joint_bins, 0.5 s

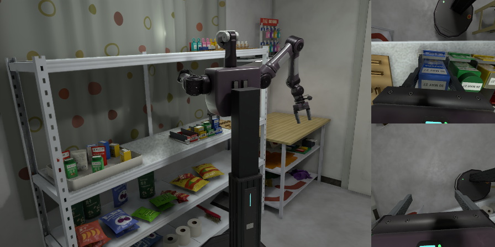R joints 9 137 -75 119 -38 14 78, 73 -592 126, -29 -9 -95, -20 98 -4, 110. L joints 96 -7 -112 74 -69 12 12, 459 -89 81, 0 0 -100, -33 94 0, 66. Torso joints 936. Base. Camera -1394 811 633, 91 -33 -26, -35 -94 -5

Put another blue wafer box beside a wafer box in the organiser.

128 128 128 128 128 128 128 255 129 130 129 130 128 128 128 154 128 128 128 128
